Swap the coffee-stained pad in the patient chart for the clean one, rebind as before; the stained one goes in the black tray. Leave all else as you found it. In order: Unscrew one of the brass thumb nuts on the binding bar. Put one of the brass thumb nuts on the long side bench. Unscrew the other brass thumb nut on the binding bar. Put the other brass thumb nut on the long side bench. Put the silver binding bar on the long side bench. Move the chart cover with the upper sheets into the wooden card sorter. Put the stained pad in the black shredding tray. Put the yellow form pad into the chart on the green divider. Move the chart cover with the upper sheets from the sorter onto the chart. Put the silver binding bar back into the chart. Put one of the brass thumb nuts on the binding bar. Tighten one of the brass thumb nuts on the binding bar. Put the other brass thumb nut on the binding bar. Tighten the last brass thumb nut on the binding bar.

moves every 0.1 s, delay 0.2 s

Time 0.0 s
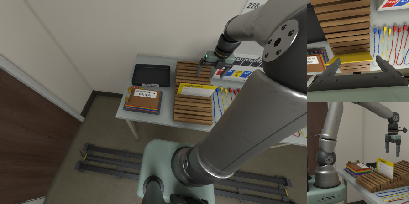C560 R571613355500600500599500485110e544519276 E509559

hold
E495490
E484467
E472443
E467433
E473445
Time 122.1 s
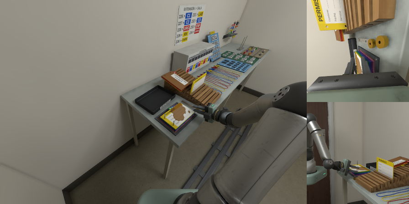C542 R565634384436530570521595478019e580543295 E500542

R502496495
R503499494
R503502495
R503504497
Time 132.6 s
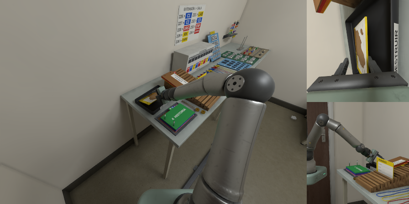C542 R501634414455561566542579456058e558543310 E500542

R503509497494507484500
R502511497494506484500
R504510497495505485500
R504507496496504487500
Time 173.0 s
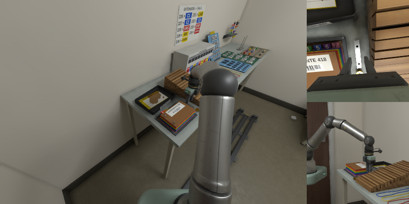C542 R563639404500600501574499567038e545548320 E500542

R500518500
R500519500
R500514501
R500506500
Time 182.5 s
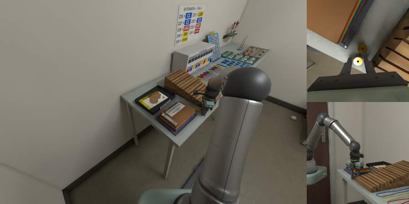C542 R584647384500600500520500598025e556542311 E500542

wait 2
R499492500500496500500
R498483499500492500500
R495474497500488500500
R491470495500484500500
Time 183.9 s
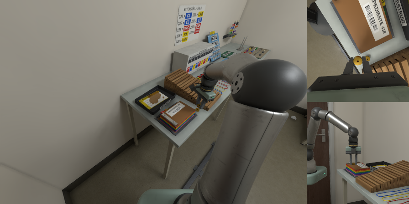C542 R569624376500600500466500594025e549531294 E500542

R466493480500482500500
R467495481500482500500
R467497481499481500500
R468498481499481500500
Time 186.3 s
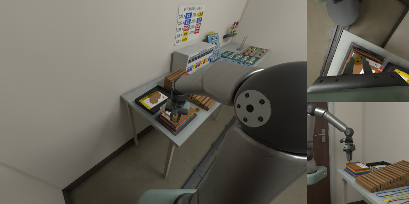C542 R528628352500600500404500529025e537524274 E500542

hold
R500501500500501500500
R500501500500508500500
R500501500500517500500
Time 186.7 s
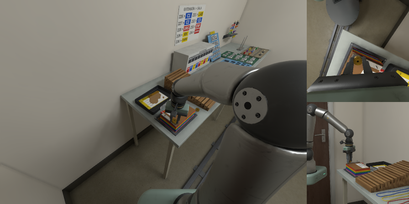C542 R528630352500600500404500529025e537524275 E500542

R500501500500531500500
R500501500500544500500
R500501500500551501500
R500501500500554501500
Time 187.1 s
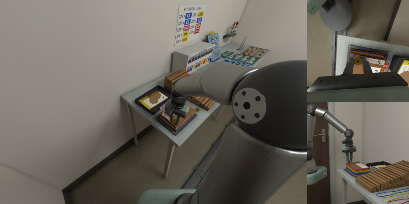C542 R528630352500600500415500553025e537524275 E500542

R500501500500555501500
R500501500500555500500
R500501500500555500500
R500500500500555501500
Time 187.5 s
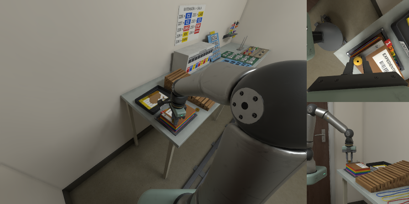C542 R528630352500600500480500598025e536524275 E500542

R500500500500555501500
R500500500500555500500
R500500500500554501500
R500500500500554501500
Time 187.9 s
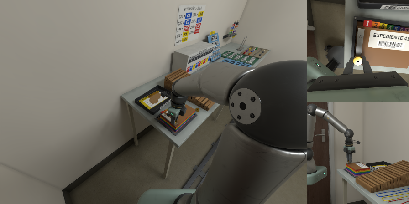C542 R528630352500600501568500574025e536524275 E500542

R500500500500554501500
R500500500500554501500
R500500500500554501500
R500500500500554501500
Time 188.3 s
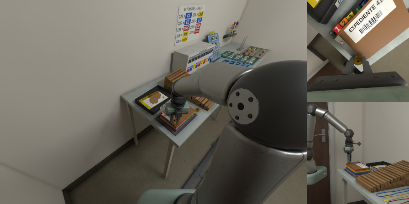C542 R528630352500600501600500500025e535524275 E500542

R500500500500554501500
R500500500500554501500
R500500500501554501500
R500500500501554501500
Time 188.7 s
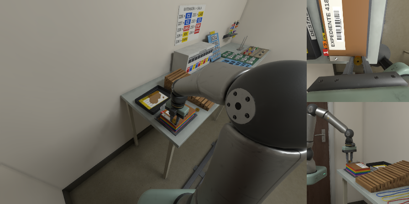C542 R528630352500600500567500426025e535524275 E500542

R500500500501554501500
R500500500500554501500
R500500500500554501500
R500500500500553501500
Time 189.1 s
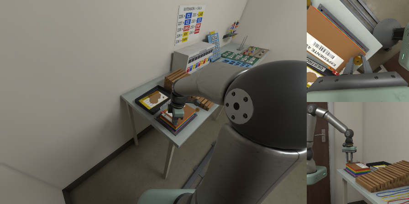C542 R528630352500600500490500401025e534524275 E500542

R500500500500549501500
R500500500500542500500
R500500500500528500500
R500500500500514500517
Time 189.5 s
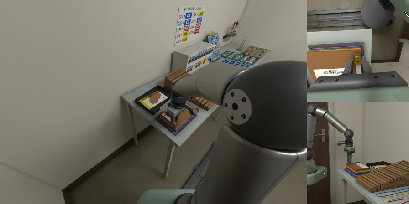C542 R528630352500600501423500436025e534524275 E500542

R500500500500506500500
hold
hold
R500500500500498500500
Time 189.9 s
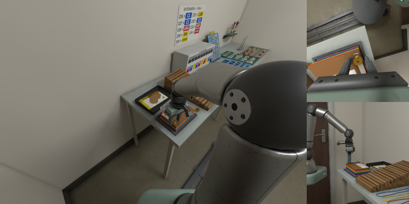C542 R528630352500600501412500453042e534524275 E500542

R500500500500492500500
R500500500500483500500
R500500500500469500500
R500500500500456500500
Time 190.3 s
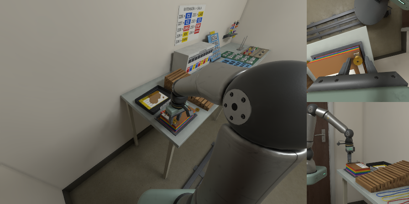C542 R528630352500600501416500445042e534524275 E500542

R500500500500449500500
R500500500500447499500
R500500500500446499500
R500500500500446500500
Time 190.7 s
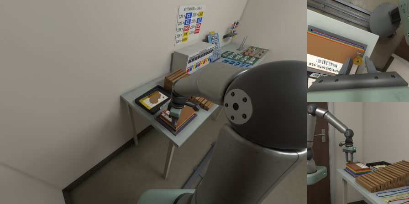C542 R528630352500600500470500405042e534524275 E500542

R500500500500446500500
R500500500500446500500
R500500500500446500500
R500500500500446500500
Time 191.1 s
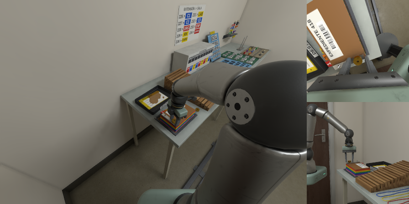C542 R528630352500600501550501414042e534524275 E500542

R500500500500446500500
R500500500500446499500
R500500500500446499500
R500500500500446500500
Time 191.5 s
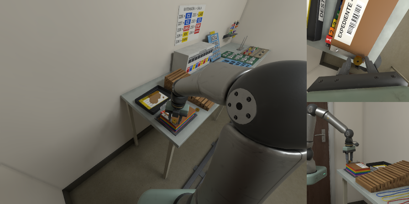C542 R528630352499600500595501469042e535524275 E500542

R501500500500446500500
R500500500500446500500
R500500500500446500500
R500500500500446499500
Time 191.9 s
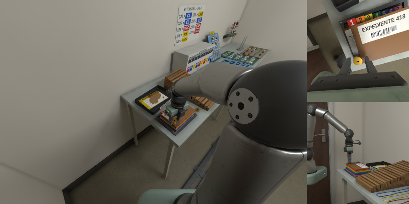C542 R528630352500600500581500558042e535524275 E500542

R500500500501446499500
R500500500500446500500
R500500500500446500500
R500500500500446500500
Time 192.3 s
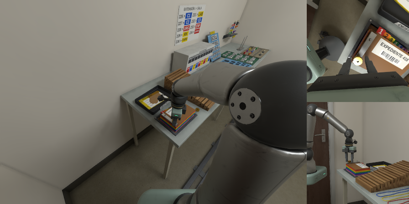C542 R528630352500600501521499598042e536524275 E500542

R500500500500446500500
R500500500500447500500
R500500500500451500500
R500500500501459500500
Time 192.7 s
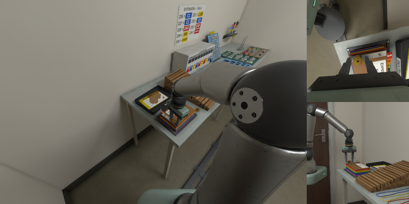C542 R528630352500600500442500582042e536524275 E500542

R500501500501473500500
R500501500500486500500
hold
R500500500500499500500
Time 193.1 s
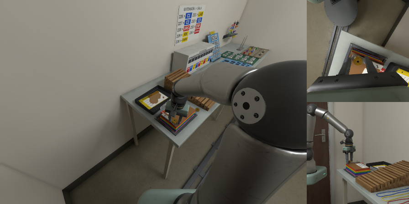C542 R528631352500600501405499532042e537524275 E500542

hold
hold
R500500500500500500460
R500500500500500500460
R500500500500500500473
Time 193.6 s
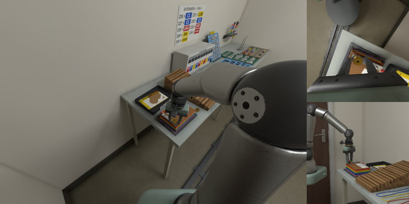C542 R528631352500600501404499529042e537524275 E500542

hold
R500500500500502500500
R500500500500508500500
R500500500500517500500
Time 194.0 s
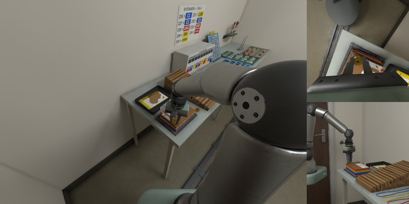C542 R528631352500600501404499529025e537524275 E500542

R500500500500531500500
R500500500500543500500
R500500500500550500500
R500500500500554500500
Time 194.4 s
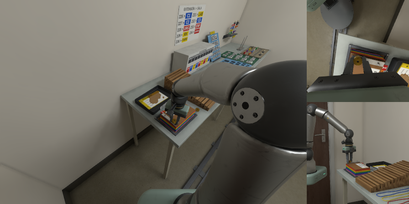C542 R528631352500600501416499554025e537524275 E500542

R500500500500554501500
R500500500500554501500
R500500500500554501500
R500500500500554501500
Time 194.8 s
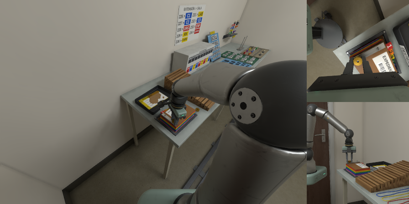C542 R528631352500600501481499598025e536524275 E500542

R500500500500554501500
R500500500500554501500
R500500500500554501500
R500500500500554501500
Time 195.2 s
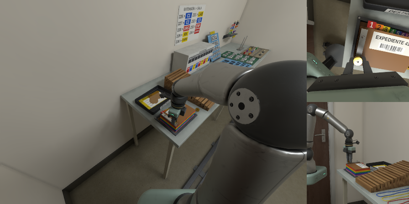C542 R528631352500600501559499580025e535524275 E500542

R500500500500555501500
R500500500500554501500
R500500500500554501500
R500499500500554501500
